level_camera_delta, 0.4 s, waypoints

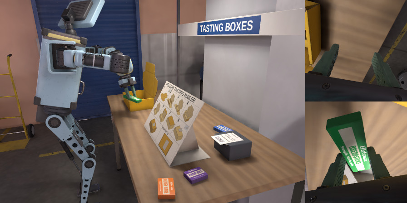R -151 386 1299, 26 93 -25, 66 2 75, 41. L -276 355 1749, 17 98 6, -31 0 95, 60. Base. Camera 1326, -1 31 95, 100 4 0

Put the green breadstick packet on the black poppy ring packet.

R482480647504455499492 L500500500500500500500 B500500500
